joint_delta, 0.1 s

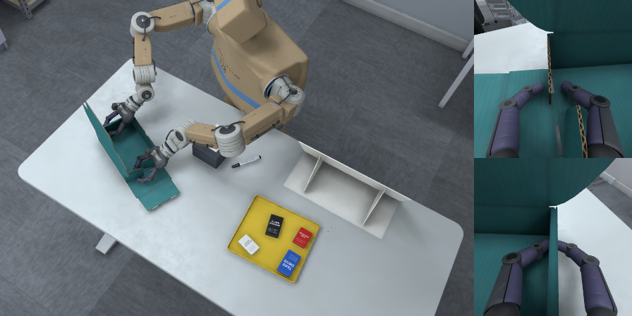R joints 102 11 -113 84 -49 -43 -114, 630 -118 33, 81 2 -58, 3 -100 0, 5, tips 0 -11 145, 0 10 145. L joints 103 13 -119 91 -41 -44 -112, 613 115 17, 81 -9 -58, -6 -100 7, 26, tips 0 21 146, 0 -21 146. Torso joints 313. Base. Camera 850 1020 1602, -33 -41 -85, -83 55 5

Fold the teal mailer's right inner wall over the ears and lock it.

R495500493504511487499495t500507497i500488494 L532506544491431576524503t500501500i500498500 B500500500
